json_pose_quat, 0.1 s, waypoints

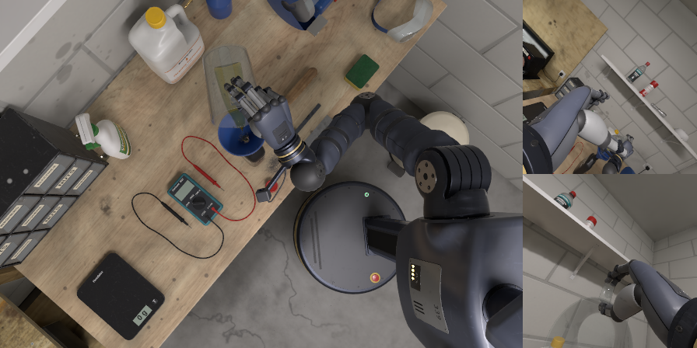R 462 -416 457, 62 -76 -20, 3 -24 97, 39, tips 15 19 124, 24 73 125, 7 74 125, -10 43 55, -22 42 51. L 359 52 689, 6 -99 -8, -100 -6 -7, 96, tips 15 12 123, 21 -106 124, 4 -106 125, -13 -107 122, -28 -104 102. Camera 436 -205 1198, -2 -7 -100, -100 8 1
{"right": {"position": [0.462, -0.416, 0.457], "rotation": [0.580, 0.746, 0.212, 0.248], "gripper": 0.039, "thumb": [0.015, 0.019, 0.124], "index": [0.024, 0.073, 0.125], "middle": [0.007, 0.074, 0.125], "ring": [-0.010, 0.043, 0.055], "little": [-0.022, 0.042, 0.051]}, "left": {"position": [0.359, 0.052, 0.689], "rotation": [0.446, 0.518, -0.522, 0.510], "gripper": 0.096, "thumb": [0.015, 0.012, 0.123], "index": [0.021, -0.106, 0.124], "middle": [0.004, -0.106, 0.125], "ring": [-0.013, -0.107, 0.122], "little": [-0.028, -0.104, 0.102]}}

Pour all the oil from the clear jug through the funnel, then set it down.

{"right": {"position": [0.461, -0.414, 0.458], "rotation": [0.588, 0.740, 0.215, 0.245], "gripper": 0.025, "thumb": [0.017, 0.052, 0.114], "index": [0.022, 0.057, 0.121], "middle": [0.006, 0.058, 0.120], "ring": [-0.011, 0.044, 0.055]}, "left": {"position": [0.359, 0.053, 0.689]}}
